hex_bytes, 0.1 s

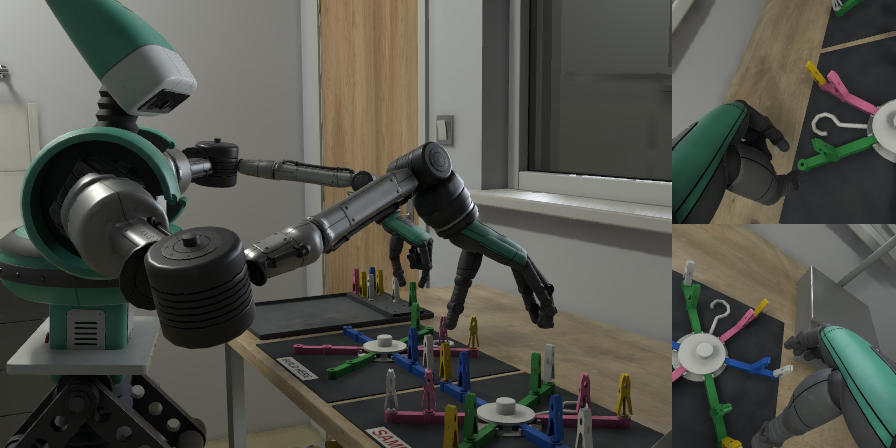R 201 254 995, 0 100 0, 99 0 14, 96, tips 15 -12 123, 21 106 124, 4 106 125, -13 107 122, -28 104 102. L 148 320 1574, 1 100 0, -89 1 45, 13, tips 15 -27 124, 15 -68 126, 7 -43 72, -10 -40 63, -21 -40 58. Base. Camera 441, 0 13 99, 100 2 0

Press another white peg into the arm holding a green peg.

8008008008008008000008008008008008008008008008008008008008008008006D58857FC80B7FC6F1DE0800800800800800800800800800800800800800800800800800800
